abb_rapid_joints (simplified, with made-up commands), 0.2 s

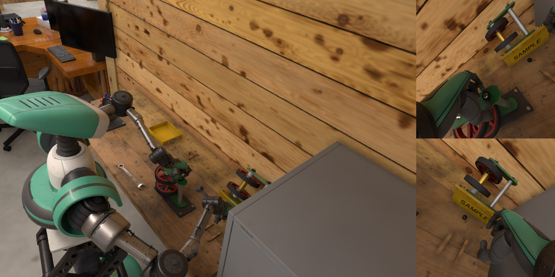R joints 59 57 -70 100 50 -54 39, 542 -220 122, -2 1 -100, 98 18 -2, 17, tips 17 25 107, 17 69 108, 6 44 74, -10 40 66, -21 39 60. L joints 93 30 -105 115 46 -82 103, 450 30 174, 0 0 -100, -99 -16 0, 14, tips 17 -26 106, 17 -67 107, 6 -44 69, -10 -41 61, -22 -40 55. Torso joints 316. Base. Camera 6 -877 1218, 42 67 -62, 87 -49 7
T_ROB_R: MoveAbsJ [58.9,56.7,-69.8,100.3,49.6,-53.8,38.7], v10, fine, tool0;
T_ROB_R: g_MoveTo 17.0;
T_ROB_R: Set_thumb [17.0,24.6,106.5];
T_ROB_R: Set_index [17.4,69.5,107.5];
T_ROB_R: Set_middle [6.1,43.6,74.4];
T_ROB_R: Set_ring [-9.9,40.1,66.3];
T_ROB_R: Set_little [-21.5,39.0,60.0];
T_ROB_L: MoveAbsJ [93.3,30.1,-105.3,115.5,46.0,-82.2,102.9], v10, fine, tool0;
T_ROB_L: g_MoveTo 14.4;
T_ROB_L: Set_thumb [17.2,-25.9,105.8];
T_ROB_L: Set_index [17.4,-66.9,106.8];
T_ROB_L: Set_middle [6.3,-43.8,68.9];
T_ROB_L: Set_ring [-9.6,-41.3,61.1];
T_ROB_L: Set_little [-21.6,-39.6,55.4];
Set_torso [315.7];
Set_base [0.0,0.0,0.0];

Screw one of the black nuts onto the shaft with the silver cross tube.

T_ROB_R: MoveAbsJ [58.9,56.6,-69.8,100.1,49.7,-53.8,38.6], v10, fine, tool0;
T_ROB_R: g_MoveTo 17.1;
T_ROB_R: Set_thumb [17.0,24.4,106.6];
T_ROB_R: Set_index [17.4,69.6,107.6];
T_ROB_R: Set_middle [6.8,43.6,74.1];
T_ROB_R: Set_ring [-10.0,40.1,65.6];
T_ROB_R: Set_little [-21.3,39.1,60.1];
T_ROB_L: MoveAbsJ [89.4,19.6,-101.0,105.0,53.3,-102.0,125.4], v300, fine, tool0;
T_ROB_L: g_MoveTo 9.3;
T_ROB_L: Set_thumb [17.2,-29.9,106.8];
T_ROB_L: Set_index [17.3,-62.9,107.8];
T_ROB_L: Set_middle [6.3,-43.8,73.9];
T_ROB_L: Set_ring [-9.6,-40.3,66.1];
T_ROB_L: Set_little [-20.6,-38.6,59.4];
